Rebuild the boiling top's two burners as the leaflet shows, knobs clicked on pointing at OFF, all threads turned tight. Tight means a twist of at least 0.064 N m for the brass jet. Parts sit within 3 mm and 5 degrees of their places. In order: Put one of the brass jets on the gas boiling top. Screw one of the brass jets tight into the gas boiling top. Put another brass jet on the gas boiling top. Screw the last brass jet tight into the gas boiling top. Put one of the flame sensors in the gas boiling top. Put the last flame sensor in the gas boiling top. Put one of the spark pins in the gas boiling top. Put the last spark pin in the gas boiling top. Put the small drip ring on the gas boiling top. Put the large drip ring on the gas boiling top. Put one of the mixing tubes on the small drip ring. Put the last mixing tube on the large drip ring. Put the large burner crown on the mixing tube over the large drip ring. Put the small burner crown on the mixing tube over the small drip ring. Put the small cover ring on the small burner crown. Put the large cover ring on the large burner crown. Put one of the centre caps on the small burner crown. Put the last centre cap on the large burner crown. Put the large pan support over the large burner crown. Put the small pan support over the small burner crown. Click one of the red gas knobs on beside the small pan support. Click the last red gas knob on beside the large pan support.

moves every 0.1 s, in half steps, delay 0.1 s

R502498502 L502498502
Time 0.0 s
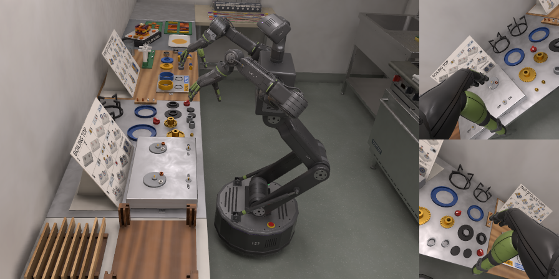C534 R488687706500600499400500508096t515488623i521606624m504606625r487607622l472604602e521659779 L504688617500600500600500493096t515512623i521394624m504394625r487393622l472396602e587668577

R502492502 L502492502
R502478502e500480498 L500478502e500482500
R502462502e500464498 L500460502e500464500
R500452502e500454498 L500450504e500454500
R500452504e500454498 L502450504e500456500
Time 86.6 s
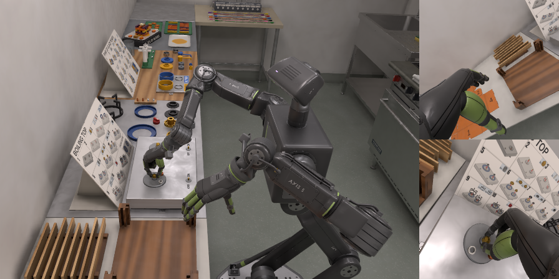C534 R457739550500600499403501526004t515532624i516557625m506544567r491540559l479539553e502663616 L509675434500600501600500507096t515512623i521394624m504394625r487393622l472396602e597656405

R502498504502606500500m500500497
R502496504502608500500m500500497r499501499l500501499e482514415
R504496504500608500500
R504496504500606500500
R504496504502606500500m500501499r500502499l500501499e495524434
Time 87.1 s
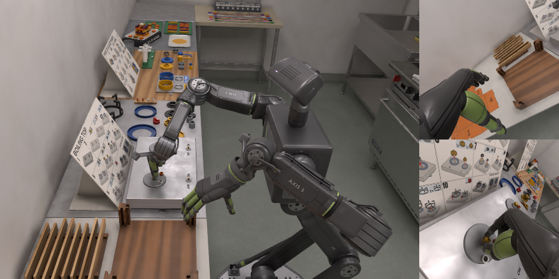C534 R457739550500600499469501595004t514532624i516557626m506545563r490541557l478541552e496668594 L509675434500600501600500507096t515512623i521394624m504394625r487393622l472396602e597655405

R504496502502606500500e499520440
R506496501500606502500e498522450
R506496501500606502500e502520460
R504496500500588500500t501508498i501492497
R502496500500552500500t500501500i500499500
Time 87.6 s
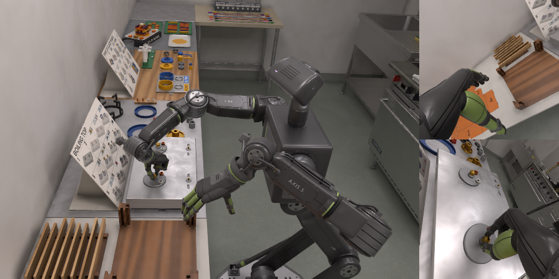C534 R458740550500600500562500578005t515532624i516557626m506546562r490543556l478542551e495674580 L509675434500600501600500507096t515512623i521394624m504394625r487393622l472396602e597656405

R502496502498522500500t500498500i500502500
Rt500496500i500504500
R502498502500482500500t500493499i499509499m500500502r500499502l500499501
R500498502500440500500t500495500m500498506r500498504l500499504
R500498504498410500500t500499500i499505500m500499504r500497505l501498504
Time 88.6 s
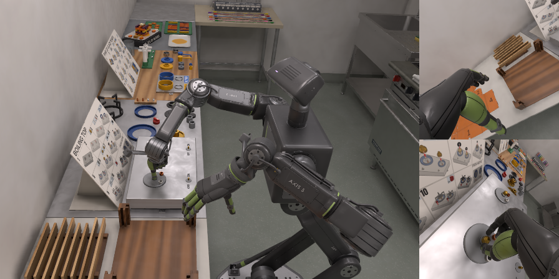C534 R457739550500600500480501598009t515530624i515564625m507544574r490540566l479539560e496666587 L509675434500600501600500507096t515512623i521394624m504394625r487393622l472396602e597655405

Rt500499500i500495500
R502498502500500500500i501495500
R502498502i501494500
Rt501504499i501497499
Rt501509498i501492497m500500498r500501499l500500499
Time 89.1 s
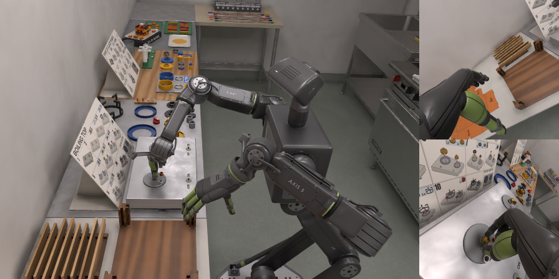C534 R457739550500600500470500595007t515529624i516558626m507544575r490540566l479539560e496664590 L509675434500600501600500507096t515512623i521394624m504394625r487393622l472396602e597656405

R502498500500502500500t501515496i502486494m500500497r500500497l501500497
R502498502500508500500t502520494i503481492m500500497
R502498502500520500500m500500497r500500497l501501497
R502498502500536500500t503520493i504480492m500500497r500500497
R504498502500548502500m500500497r500500497l500500498
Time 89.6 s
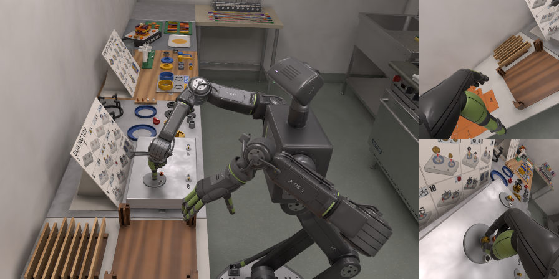C534 R457739550501600500480500598004t514532624i516557625m507544571r490540562l479540556e496665588 L509675434500600501600500507096t515512623i521394624m504394625r487393622l472396602e597656405

R502498502500552502500m500500497r500500497l500500498
R500498502500552500500
R500496502500552500500t510518494i493483492m500500497r500501497l500501498
R500496504500552502500t512518494i493483491m500500497l500501498
R500496504500552502500t514518494i493483491m500500497l500501498
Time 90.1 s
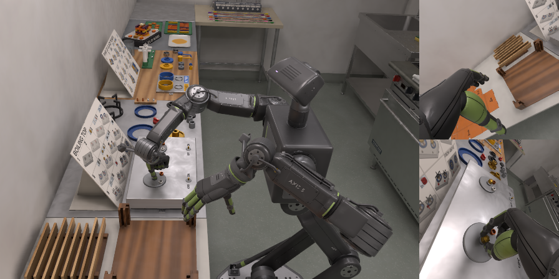C534 R458739550501600500528500596000t509535623i527552625m507544566r490540558l479540553e495670582 L509675434500600501600500507096t515512623i521394624m504394625r487393622l472396602e597655405

R502496504500552500500t515519494m500501497r499501499
R504496502500550500500t515520493i499482491l500501499
R506498499500550500500i501483492r500502499
R502498502500490500500i500482492
Ri498481491
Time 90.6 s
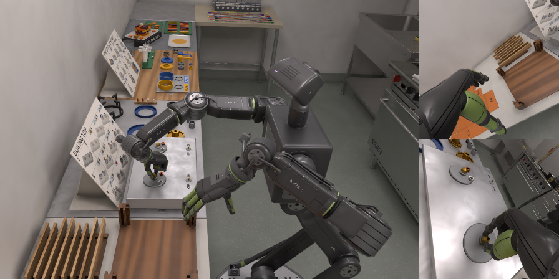C534 R458739550500600500565500576003t512533624i521556625m507545563r490542556l478542551e495676579 L509674434500600501600500507096t515512623i521394624m504394625r487393622l472396602e597656405

hold
hold
hold
R500494504t509514496i499485494
Rt502504499i499496499
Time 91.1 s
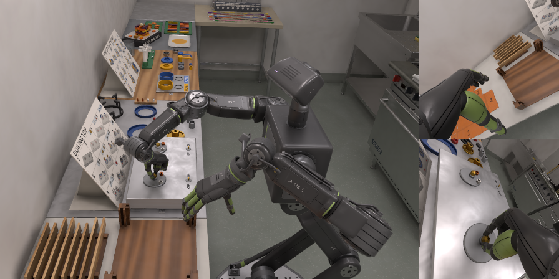C534 R458739550500600500554500584004t514533624i520557625m507545562r490543556l478542551e495674579 L509675434500600501600500507096t515512623i521394624m504394625r487393622l472396602e597655405

R502494504t500499500i501501500
Rt500497500i501503500
Rt501496500i501506500m500500501
Rt502495500i498509500m500499505r500497503l500499501
Rt502497500i496507500m500499506r500498506l501498505
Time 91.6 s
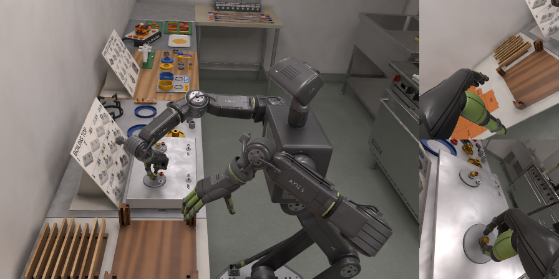C534 R458739550500600500554500584011t513528624i521562626m507545563r490543556l478542551e495674580 L509674434500600501600500507096t515512623i521394624m504394625r487393622l472396602e597655405

Rt501500500i496503500m500500506r500499505l500498504
R502488502i497501500m500500506r500500503l501499506
R502472504i498500500m500499505r500500502
R500464516500494500500r500500502l501500503
R498468534500488500500r500500502e503468526
